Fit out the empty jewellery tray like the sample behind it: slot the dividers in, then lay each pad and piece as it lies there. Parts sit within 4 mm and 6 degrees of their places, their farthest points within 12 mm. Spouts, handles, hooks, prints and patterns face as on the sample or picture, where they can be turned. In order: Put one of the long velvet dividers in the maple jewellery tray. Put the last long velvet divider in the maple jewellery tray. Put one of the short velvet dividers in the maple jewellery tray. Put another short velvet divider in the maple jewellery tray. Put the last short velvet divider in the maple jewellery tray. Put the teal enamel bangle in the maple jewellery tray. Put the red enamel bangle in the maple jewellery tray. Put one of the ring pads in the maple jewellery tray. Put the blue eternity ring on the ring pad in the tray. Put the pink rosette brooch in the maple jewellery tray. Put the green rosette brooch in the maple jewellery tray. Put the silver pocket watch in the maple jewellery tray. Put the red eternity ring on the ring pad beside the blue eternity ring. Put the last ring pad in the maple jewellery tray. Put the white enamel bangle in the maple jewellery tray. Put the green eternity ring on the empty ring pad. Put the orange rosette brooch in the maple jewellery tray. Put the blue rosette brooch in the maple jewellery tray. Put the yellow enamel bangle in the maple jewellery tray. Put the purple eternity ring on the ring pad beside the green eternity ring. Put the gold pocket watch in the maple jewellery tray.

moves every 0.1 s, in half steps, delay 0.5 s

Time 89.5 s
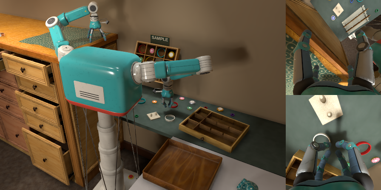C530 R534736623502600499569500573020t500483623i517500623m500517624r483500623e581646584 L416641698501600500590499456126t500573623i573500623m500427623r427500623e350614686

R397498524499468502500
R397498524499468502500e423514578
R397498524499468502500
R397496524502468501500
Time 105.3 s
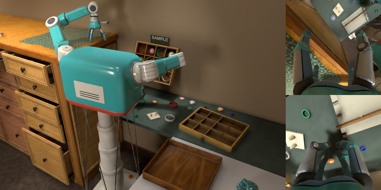C530 R485736649500600500511500599020t500483623i517500623m500517623r483500623e547656626 L416641698501600500590499456126t500573623i573500623m500427623r427500623e350614686

R445516517502484501500
R471520508502492501500
R489514503
R498504499
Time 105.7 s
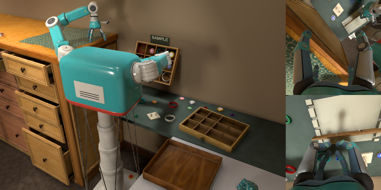C530 R463736658500600500488500599020t500483623i517500623m500517623r483500623e526658634 L416641698501600500590499456126t500573623i573500623m500427623r427500623e350614686

R501500498
hold
hold
hold
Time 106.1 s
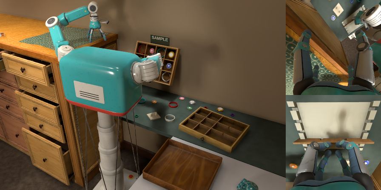C530 R455740661500600500481500598020t500483623i517500623m500517623r483500623e517662635 L416641698501600500590499456126t500573623i573500623m500427623r427500623e350614686

hold
R499514498
R499530496
R499532496500498500500
R499526498
R498514499
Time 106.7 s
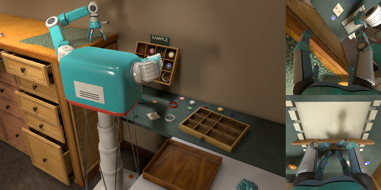C530 R455740660500600500481500598020t500483623i517500623m500517623r483500623e517662635 L416641698501600500590499456126t500573623i573500623m500427623r427500623e350614686

hold
hold
R501498498
Rt500503500i497500500m500496500r503500500
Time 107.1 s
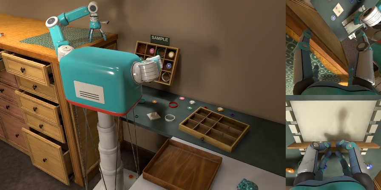C530 R455746660500600500480500598020t500483623i517500623m500517623r483500623e516666634 L416641698501600500590499456126t500573623i573500623m500427623r427500623e350614686

Ri496500500
Rt500504500i496500500m500495500r504500500
Rt500504500i496500500m500495500r504500500
Ri495500500m500495500r504500500
Rt500499500m500499500r504500500
Rt500501500i498500500m500497499r501500500
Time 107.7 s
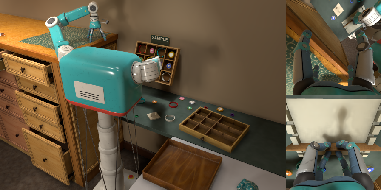C530 R455748660500600500480500598017t500485623i516500623m500515623r484500623e516667634 L416641698501600500590499456126t500573623i573500623m500427623r427500623e350614686

Rt500510495i486500492m500485491r513500492
Rt500519489i475500482m500473481r524500483
Rt500523484i469500474m500468473r530500475
Rt500521485m500469475r529500477
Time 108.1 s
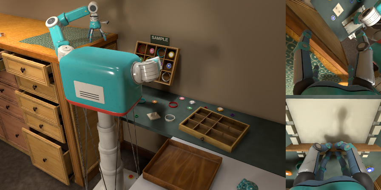C530 R455748660500600500480500598011t500487623i512500624m500512624r488500623e516666634 L416641698501600500590499456126t500573623i573500623m500427623r427500623e350614686

hold
hold
R499476498
R501456496e508468509
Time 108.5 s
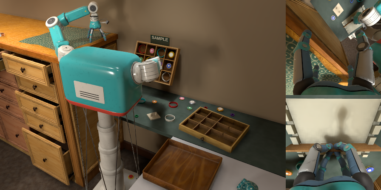C530 R455748660500600500480500598006t500490622i510500622m500509622r490500622e516666634 L416641698501600500590499456126t500573623i573500623m500427623r427500623e350614686

R517440492500506500500
R537436486499510498500
R566454473499518498500
R588478463498524499500
R599490460498526499500
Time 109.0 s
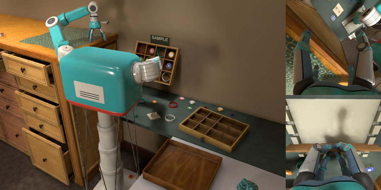C530 R455745660500600500480500598005t500491622i510500622m500509622r490500621e517663635 L417641698501600500590499456126t500573623i573500623m500427623r427500623e350614686

R600496458499526498500
R598498456499526498500e586486456
R596498455497526497500e583482451
R596498455499526498500e581482444
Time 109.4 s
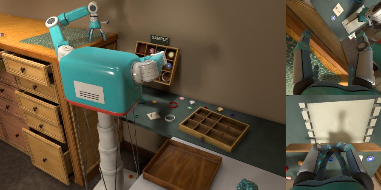C530 R463735657501600500488500599005t500491622i510500622m500509622r490500621e526657634 L416641698501600500590499456126t500573623i573500623m500427623r427500623e350614686

R597498453499528498500
R597496453499528498500
R597498453499526498500
R596498451499526498500
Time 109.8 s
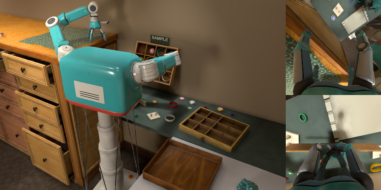C530 R487734647501600499510501599005t500491622i510500622m500509622r490500621e552653623 L416641698501600500590499456126t500573623i573500623m500427623r427500623e350614686

R596498451499526498500
R594498450499526498500
R594498450499526498500e543472408
R594496450499526498500e534468410
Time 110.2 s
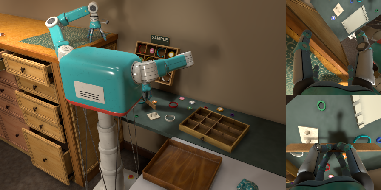C530 R506734638502600498528502596005t500491622i510500622m500509622r490500621e565651612 L416641698501600500590499456126t500573623i573500623m500427623r427500623e350614686

R592496448499528498500e527472406
R593498446499528498500e518474409
R593498446499526498500
R590496447499526496500
